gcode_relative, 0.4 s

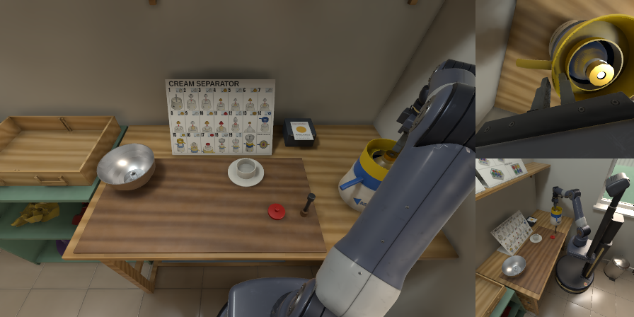R 503 -347 203, 0 0 -100, -68 74 0, 17. Base. Head 0 48. Camera 20 153 680, 67 0 -74, 0 -100 0

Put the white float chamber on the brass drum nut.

G91 G1 X0.2 Y3.3 Z30.1
